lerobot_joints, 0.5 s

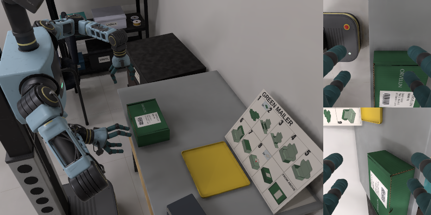R joints 36 52 -115 139 -47 -97 -76, 311 -146 924, 90 1 -44, -44 0 -90, 80, tips 19 -48 131, 19 48 131, -19 48 131, -19 -47 131. L joints 54 62 -62 125 74 -96 -121, 384 223 977, 0 0 -100, 100 1 0, 71, tips 19 43 131, 19 -44 131, -19 -43 131, -19 43 131. Torso joints 768. Base. Camera 254 -968 1815, 20 72 -66, 96 -28 -2
{"right_j1.pos": 35.7, "right_j2.pos": 52.3, "right_j3.pos": -115.0, "right_j4.pos": 139.3, "right_j5.pos": -47.2, "right_j6.pos": -97.0, "right_j7.pos": -75.9, "right_grip.pos": 71, "right_thumb_x.pos": 18.5, "right_thumb_y.pos": -48.0, "right_thumb_z.pos": 131.3, "right_index_x.pos": 18.6, "right_index_y.pos": 47.8, "right_index_z.pos": 131.0, "right_middle_x.pos": -18.6, "right_middle_y.pos": 47.6, "right_middle_z.pos": 131.2, "right_ring_x.pos": -18.6, "right_ring_y.pos": -47.4, "right_ring_z.pos": 131.1, "left_j1.pos": 53.7, "left_j2.pos": 61.9, "left_j3.pos": -62.0, "left_j4.pos": 125.3, "left_j5.pos": 73.6, "left_j6.pos": -95.5, "left_j7.pos": -121.1, "left_grip.pos": 63, "left_thumb_x.pos": 18.6, "left_thumb_y.pos": 43.4, "left_thumb_z.pos": 130.8, "left_index_x.pos": 18.6, "left_index_y.pos": -43.5, "left_index_z.pos": 130.7, "left_middle_x.pos": -18.6, "left_middle_y.pos": -43.0, "left_middle_z.pos": 131.1, "left_ring_x.pos": -18.6, "left_ring_y.pos": 43.3, "left_ring_z.pos": 131.5, "t1.pos": 768.5, "forward.pos": 0.0, "left.pos": 0.0, "turn_left.pos": 0.0}

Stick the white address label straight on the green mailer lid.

{"done": true}
